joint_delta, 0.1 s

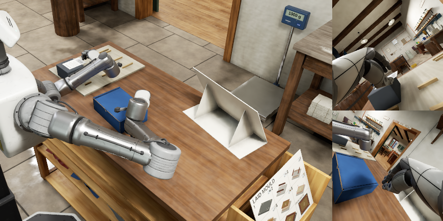R joints 50 71 -78 130 -2 -33 80, 568 -128 177, 34 28 -90, 69 57 44, 0, tips 17 43 135, 25 55 136, 6 55 136, -11 56 131. L joints 33 12 -5 84 105 108 -114, 657 441 121, -4 74 -67, 3 -67 -74, 23, tips 15 -31 134, 25 -70 136, 6 -71 136, -11 -71 132. Torso joints 797. Base. Camera -258 -1113 1189, 55 55 -63, 73 -68 5

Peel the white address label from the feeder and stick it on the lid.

Rt502519492i497489495m500494497r500500500 L484506517471515469541500t499500500i500500500m500499499r500500500 B500500500
